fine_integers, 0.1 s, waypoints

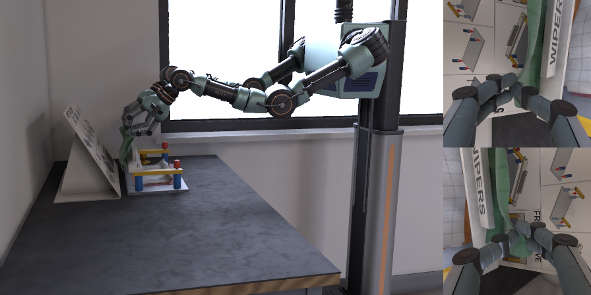R 805 -81 179, 63 21 -74, 76 2 65, 1, tips 0 -6 145, 12 6 148, -12 18 144. L 800 89 180, 65 -17 -74, -75 -2 -66, 0, tips 0 1 143, 12 -8 146, -12 -13 145. Base. Camera 821 1580 426, -20 -96 -19, -98 20 1
80464,-8136,17950,17737,19655,8849,110,0,-621,14461,1151,642,14752,-1152,1755,14445,79953,8890,18005,-18198,18921,-8624,0,0,73,14326,1152,-807,14630,-1151,-1261,14465,0,0,0

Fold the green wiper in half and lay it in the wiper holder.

79573,-8182,16984,17597,19542,8802,50,0,311,14006,1151,-514,14255,-1151,1827,14464,79027,8842,17015,-18080,18741,-8616,0,0,-505,14026,1151,110,14244,-1152,-1052,14383,-10,-38,-2
